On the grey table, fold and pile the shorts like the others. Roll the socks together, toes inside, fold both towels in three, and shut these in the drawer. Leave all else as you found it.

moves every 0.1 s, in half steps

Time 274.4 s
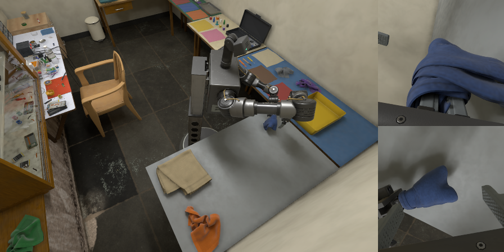C556 R670774445502599512468512406110e641675390 L668797454481521404490597523007e632775559

R486536517508468494500 L468518502501500496500
R488536516510470493500 L468518505501500496500
R489534517511472491500 L465520505501500496500
R488536516514474491500e501528482 L463520507503502494500
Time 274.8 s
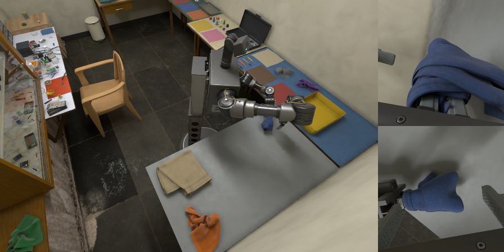C556 R667782448503598519490519402110e642681387 L661801455482523404493597524007e627779562

R485536516515474490500 L458520507503502494500
R484538517515472487500 L455520510503502494500
R484536517514474488500 L454522511
R486530512511478491500 L461518510501500496500
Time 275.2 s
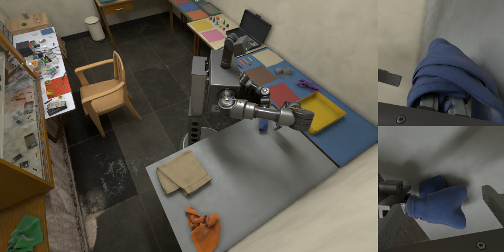C556 R664790452506595530512530405110e642688383 L652806457482526405497596527007e620783566

R489524509510484493500e497536480 L469512507
R495512506e497526483 L483506503
hold
hold
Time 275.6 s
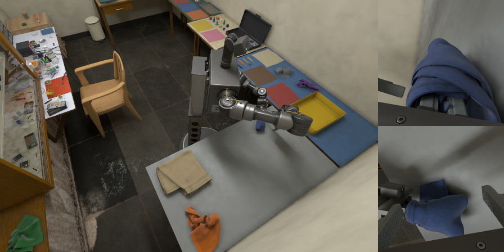C556 R662793453506593535520533408110e641693380 L647808457482526405498596527007e617785567

R500500500500500500500 L501500501
hold
hold
hold
hold
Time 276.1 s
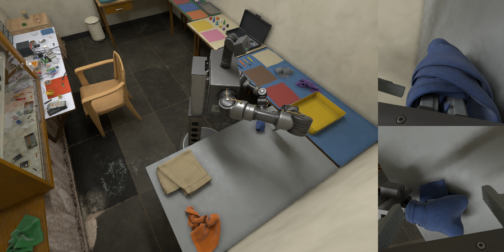C556 R662793453506593535520533408110e641693380 L648808458482526405498596527007e617785567

hold
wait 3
R496506504501504501500
R489514509504510504500
R485522513504518507500
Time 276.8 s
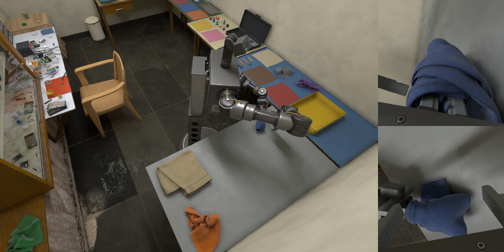C556 R661795454506593536515535408110e641695380 L648808458482526405498596527007e617785567

R482528516506522508500
R479530519506526508500
R479530519506526508500
R482524516507520507500
